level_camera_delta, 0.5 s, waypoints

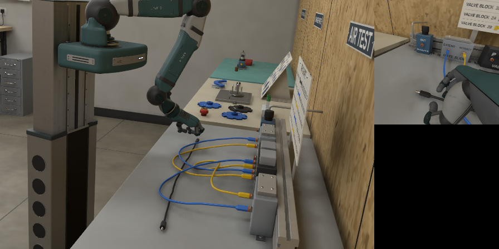R 61 542 1700, 14 85 52, 96 1 -28, 15, tips 17 26 106, 17 67 108, 6 44 74. Base. Camera 582, 2 28 96, 100 -9 0

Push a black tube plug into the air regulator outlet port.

R525523520499501500489t500505499i501494498m500500500 B500500500
